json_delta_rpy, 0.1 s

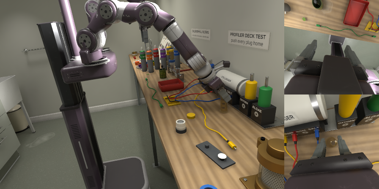R 614 -370 927, 57 1 -82, -1 -100 -1, 40. L 362 200 1169, 0 0 -100, 0 -100 0, 94. Base. Camera 187 -1103 1293, 7 93 -36, 98 -13 -13

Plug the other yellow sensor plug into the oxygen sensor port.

{"right": {"position": {"x": -0.1, "y": 0.0, "z": 2.5}}}
